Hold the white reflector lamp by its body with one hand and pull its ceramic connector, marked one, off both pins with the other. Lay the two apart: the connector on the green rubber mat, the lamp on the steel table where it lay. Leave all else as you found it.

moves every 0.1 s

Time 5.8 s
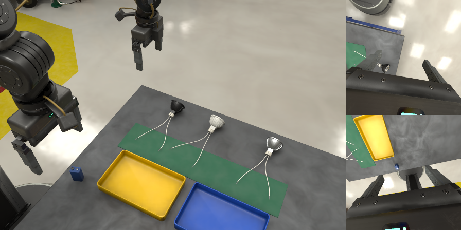C548 R440635345500600500451500413110e393547306 L482662456500600500549500587110e447567500

hold
hold
L499500500499500500500
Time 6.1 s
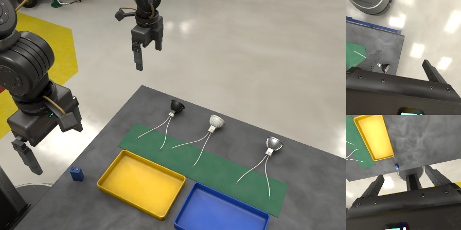C548 R440635345500600500451500413110e393547306 L482662456500600500549500587110e447567500

L498501500498501501500
L497502501497501502500e496502506
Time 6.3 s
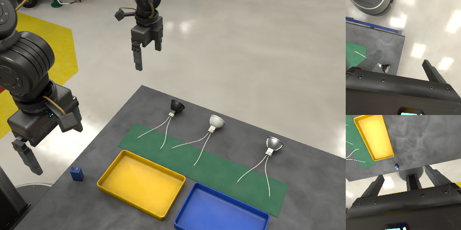C548 R440635345500600500451500413110e393547306 L481662456499600498549502587110e447568501

L496502501495501503500
L495503501493502503500e492505510
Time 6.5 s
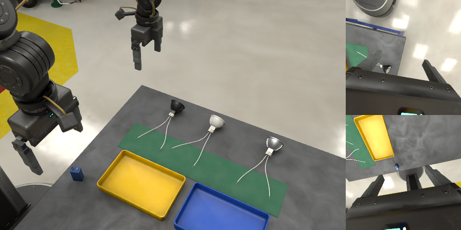C548 R440635345500600500451500413110e393547306 L480663456497600494550506586110e446569503

L494504500491503503500e490507513
L493504500490503503500e489509514
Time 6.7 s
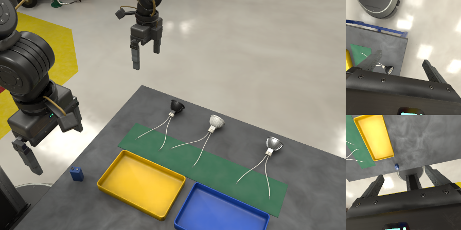C548 R440635345500600500451500413110e393547306 L479664456494599488552513585110e444570505

L492505498488504504500e488512516
L491506496486505504500e488515516
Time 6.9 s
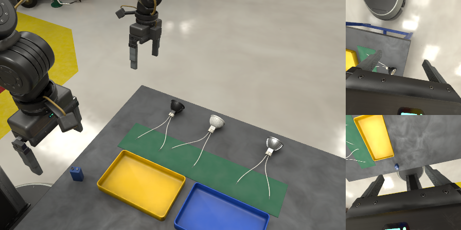C548 R440635345500600500451500413110e393547306 L477665456491597479554522581110e442572509

L491506493483507503500e487518517
L490506490481508503500e487522518
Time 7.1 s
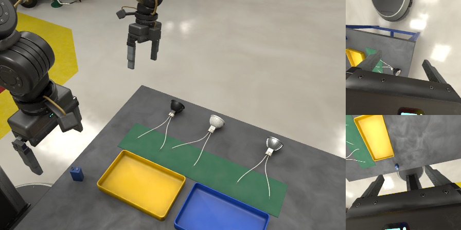C548 R440635345500600500452500413110e393547306 L476666455488595471556531577110e439576512

L491506486479509502500e488526518
L491505483477510501500e489528516
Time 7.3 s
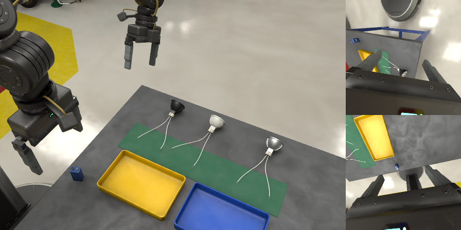C548 R440635345500600500451500413110e393547306 L474667452484590459560542568110e437581516

L491505479475511499500
L491504475474512497500
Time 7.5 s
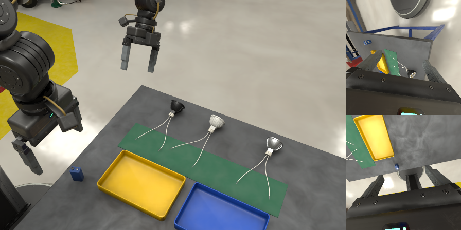C548 R440635345500600500451500413110e393547306 L471668447479578442566556551110e435587519

L492502471472514495500e496537509
L492499468470515493500e499538505
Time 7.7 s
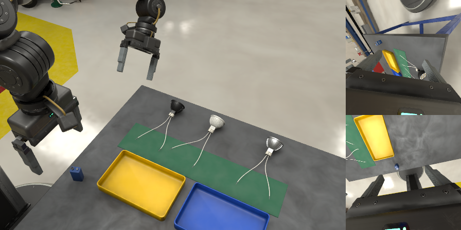C548 R440635345500600500452500413110e393547306 L470669442476570432571560537110e434595521

L492497465468516492500e503541500
L494495464468516489500e507540496
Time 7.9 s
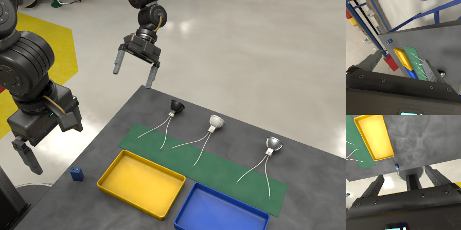C548 R440635345500600500451500413110e393547306 L468668434469550419578562508110e435603521

L498495465469515486500e509538491
L509495468472513481500e515534487
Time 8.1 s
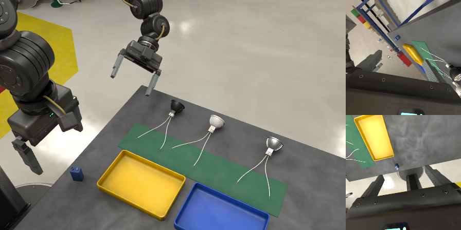C548 R440635346500600500451500413110e393547306 L467667428465538414582556492110e436611519

L523501474479508477500e517528484
L538505480485503473500e519522483
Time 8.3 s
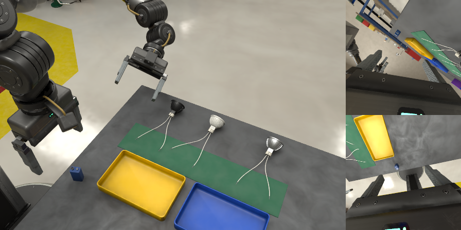C548 R440635345500600500451500413110e393547306 L473667421465528410590535476110e440617516

L548507483490500471500e521514481
L553506484494500469500e524510478
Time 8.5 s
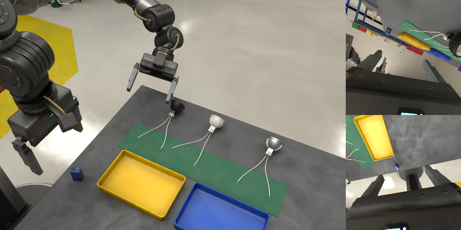C548 R440635345500600500451500413110e393547306 L483669418471528408596514474110e444621512

L554503483496500468500e525506476
L555500482497501467500e526503473
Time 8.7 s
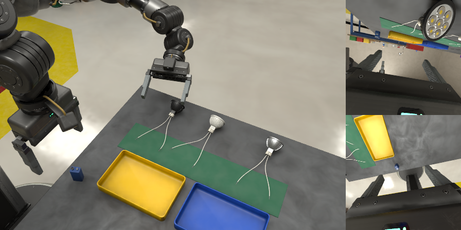C548 R440635345500600500451500413110e392547306 L494669414477530408596491473110e449622506

L555496482499501466500e526496474
L556491483501502466500
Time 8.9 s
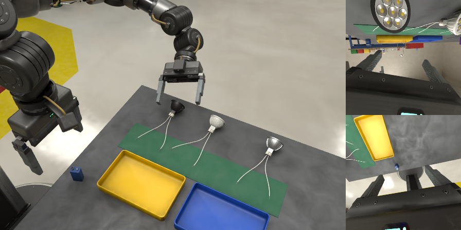C548 R440635345500600500451500413110e393547306 L503668410481533407592473472110e455622500

L555486485503502466500
L555480486504503465500
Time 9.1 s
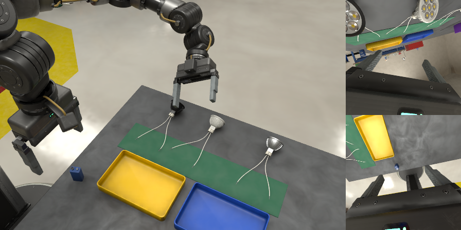C548 R440635345500600500451500413110e392547306 L516665406489538408579448469110e460620494

L554475488506503465500
L553469490507504465500
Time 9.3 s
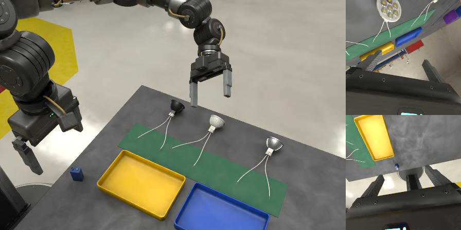C548 R440635345500600500451500413110e392547306 L525661404495541409567434466110e465616488

L550466493508504467500
L544469496511504472500
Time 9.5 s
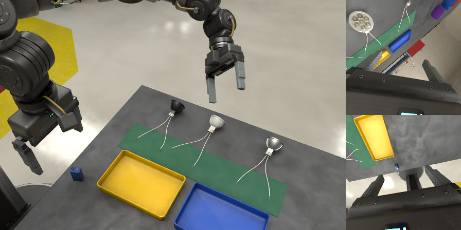C548 R440635345500600500451500413110e392547306 L538652402504547412544420459110e469610481

L530484499514503483500e513467473
L512506503517502498500e511471472
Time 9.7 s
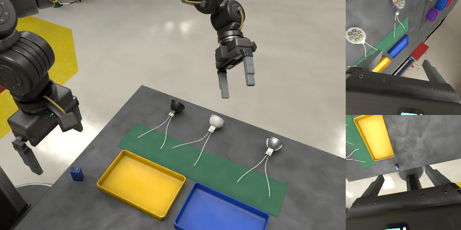C548 R440635345500600500451500413110e393547306 L542649401507553415535419453110e471603475

L496524508518499511500
L489530511518496517500
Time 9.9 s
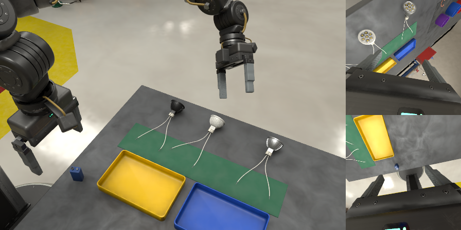C548 R440635345500600500451500413110e393547306 L542654403503563423540428443110e473598470

L487527514517494518500
L488521517517493517500
